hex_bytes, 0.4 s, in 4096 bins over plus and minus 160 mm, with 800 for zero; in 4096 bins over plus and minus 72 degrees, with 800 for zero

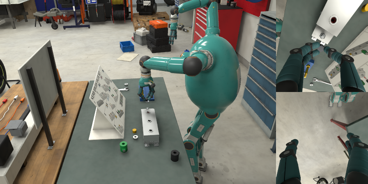R 279 572 1890, 0 100 0, -39 0 -92, 126, tips 0 -75 146, 12 74 147, -12 74 147. L 24 716 1197, -1 100 1, -87 0 -50, 10, tips 0 13 145, 12 -14 146, -12 -14 146. Base. Camera 830, -2 49 87, 100 4 0

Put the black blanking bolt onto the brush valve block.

800800800800800800000800800800800800800800800800B279B1866807801518FFF800800800800800800800800800800800800
